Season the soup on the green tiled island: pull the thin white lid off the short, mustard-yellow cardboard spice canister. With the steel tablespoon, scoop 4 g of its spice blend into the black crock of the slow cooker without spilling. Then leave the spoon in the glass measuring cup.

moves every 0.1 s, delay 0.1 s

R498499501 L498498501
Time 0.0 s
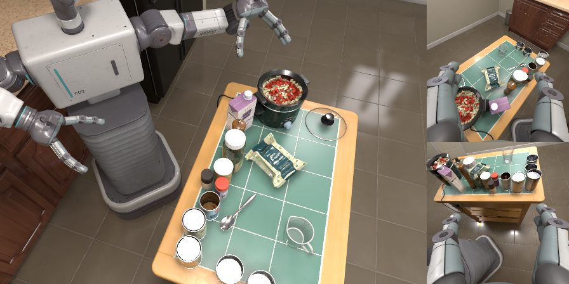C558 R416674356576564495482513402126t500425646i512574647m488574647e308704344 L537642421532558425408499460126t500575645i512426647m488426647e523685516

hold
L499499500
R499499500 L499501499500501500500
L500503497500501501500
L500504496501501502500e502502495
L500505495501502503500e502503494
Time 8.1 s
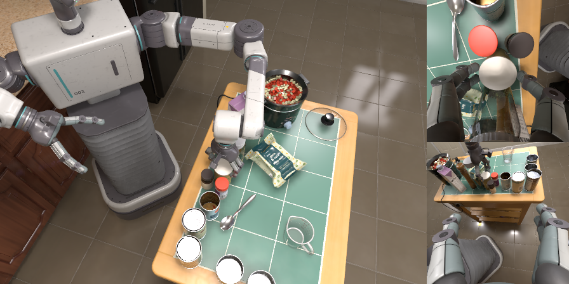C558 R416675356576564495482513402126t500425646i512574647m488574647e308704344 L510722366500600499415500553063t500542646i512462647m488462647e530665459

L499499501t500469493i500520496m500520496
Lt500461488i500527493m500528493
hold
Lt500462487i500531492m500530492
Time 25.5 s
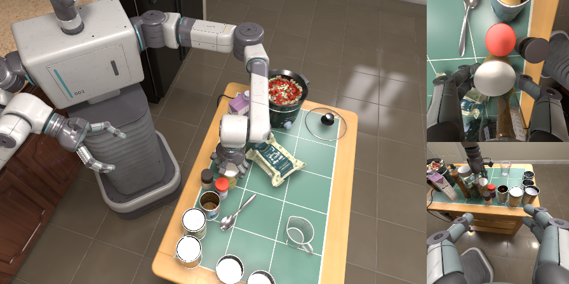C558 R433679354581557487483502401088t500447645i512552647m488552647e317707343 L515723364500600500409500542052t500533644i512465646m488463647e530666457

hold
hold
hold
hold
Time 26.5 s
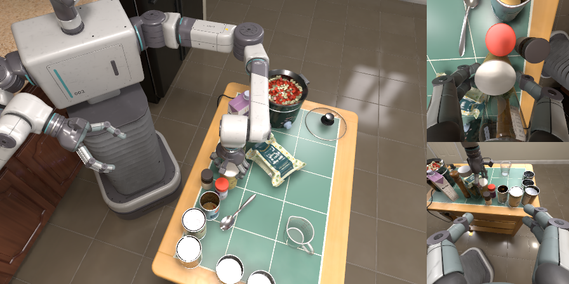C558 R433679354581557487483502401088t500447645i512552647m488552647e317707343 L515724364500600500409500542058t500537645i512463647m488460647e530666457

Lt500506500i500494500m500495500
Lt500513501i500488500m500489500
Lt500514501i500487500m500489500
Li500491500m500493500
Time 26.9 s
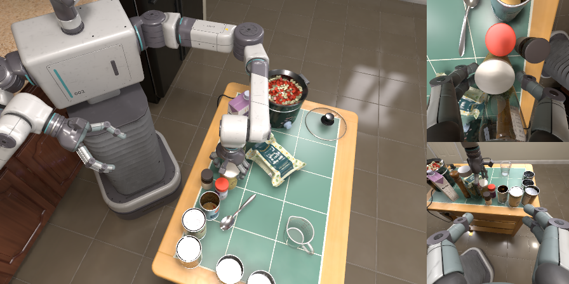C558 R433679354581557487483502401088t500447645i512552647m488552647e317707343 L515724364500600500409500542069t500543645i512458647m488456647e530666457

Li500496500
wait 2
L499499501
L499501501
hold
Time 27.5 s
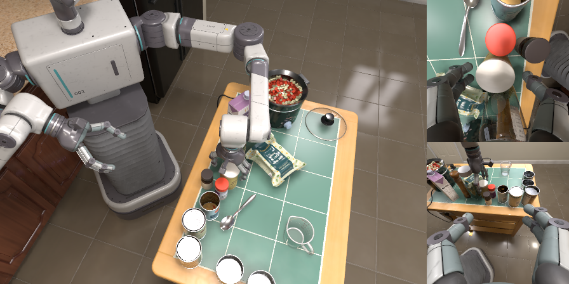C558 R433679354581557487483502401088t500447645i512552647m488552647e317707343 L515724364500600500409500542086t500552646i512449647m488449647e530666457

L499501501
hold
hold
hold
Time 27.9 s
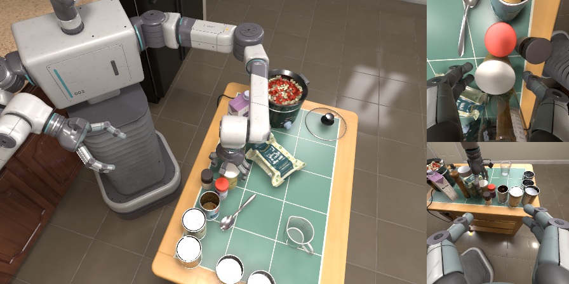C558 R433679354581557487483502401088t500447645i512552647m488552647e317707343 L515725364500600500409500542086t500552646i512449647m488449647e530667457

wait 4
L501494501t500495500i500503500m500503500
L502491502500499501500i500505500m500504500
L502492502m500504500
Lt500496500i500502500
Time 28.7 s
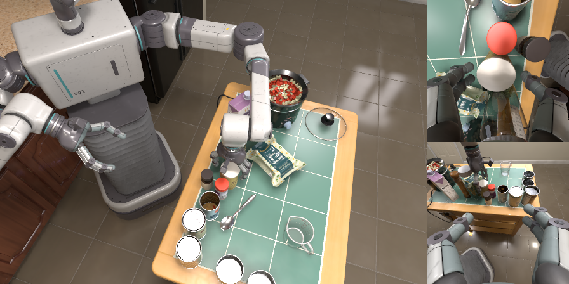C558 R433679354581557487483502401088t500447645i512552647m488552647e317707343 L516723364499600500409499541079t500548646i512452647m488452647e530666457

Lt500484499i500510500m500511500
Lt500502500i500501500m500501500
Lt500498500i500506500m500505500
Lm500500499
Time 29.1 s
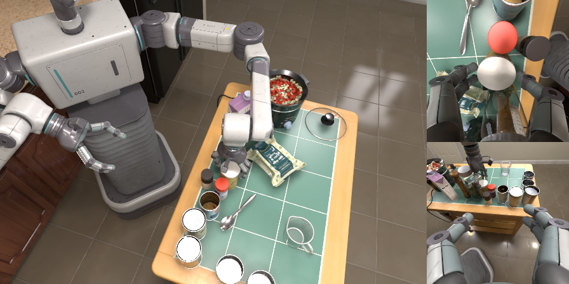C558 R433679354581557487483502401088t500447645i512552647m488552647e317707343 L516722364499600500409499541068t500542646i512457647m488457647e530666457

Lt500501500i500509500
Lt500499500i500501500m500501500
Lt500495499i500502499m500504500
Lt500491499i500503499m500507500
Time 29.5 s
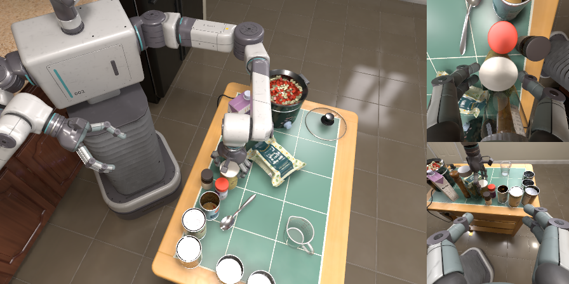C558 R433679354581557487483502401088t500447645i512552647m488552647e317707343 L516723364499600500409499541066t500543646i512461647m488458646e530666457

Lt500491499i500506499m500507500
Li500507500
Lt500491499i500509499m500507499
hold
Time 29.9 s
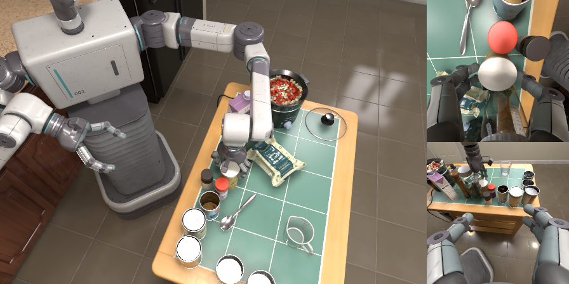C558 R433679354581557487483502401088t500447645i512552647m488552647e317707343 L516723364499600500409499541062t500540645i512462646m488461647e530666457

Lt500490499m500507499
L499497500
L500491500
L502484499
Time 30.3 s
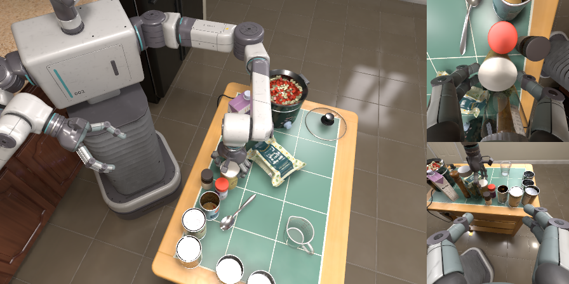C558 R433679354581557487483502401088t500447645i512552647m488552647e317707343 L516722364499600500409499541061t500540645i512462646m488461646e530666457

L506480496499498499500
L512482491498494498500
L520491484496490497500e497495491
L527501478494486497500e496497487
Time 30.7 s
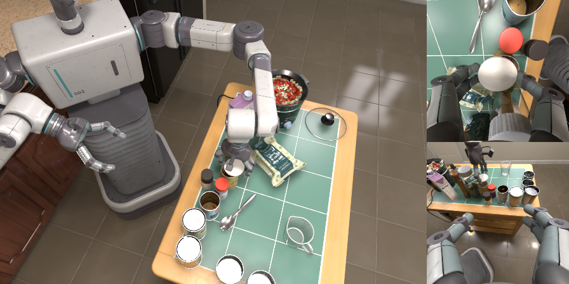C558 R433679354581557487483502401088t500447645i512552647m488552647e317707343 L520715361501600498406502535061t500540645i512462646m488461646e530664456

L530508475494484497500
L530508475493483497500
L530509476493484497500
L531509475493483498500
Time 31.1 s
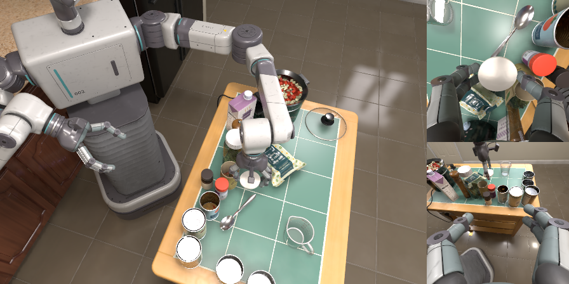C558 R433679354581557487483502401088t500447645i512552647m488552647e317707343 L533719350507599490401508512061t500540645i512462646m488461646e528664451

L530514475494483499500
L527521476495484500500
L522532481499486502500
L515540487503489504500
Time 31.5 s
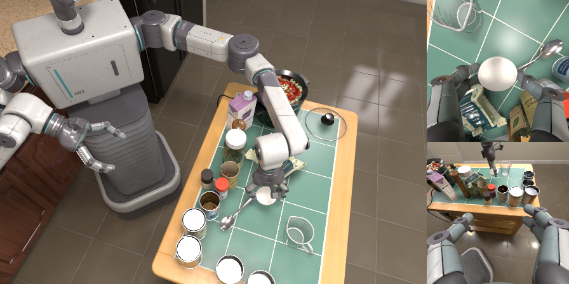C558 R433679354581557487483502401088t500447645i512552647m488552647e317707343 L546727339510598485401508488061t500540645i512462646m488461646e525667443

L509540493505493504500
L505534496504495503500
L501526499502497502500
L499517501
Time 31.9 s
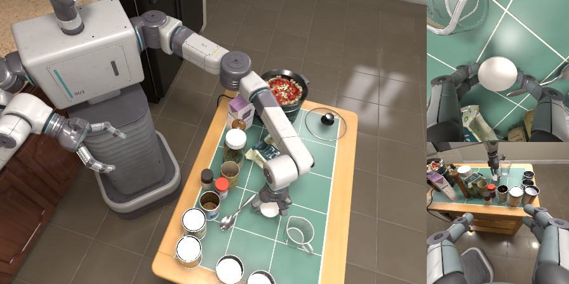C558 R433679353581557487483502401088t500447645i512552647m488552647e317707343 L550743336505600493403503478061t500540645i512462646m488461646e519675431

L499508502
hold
L499501501
hold
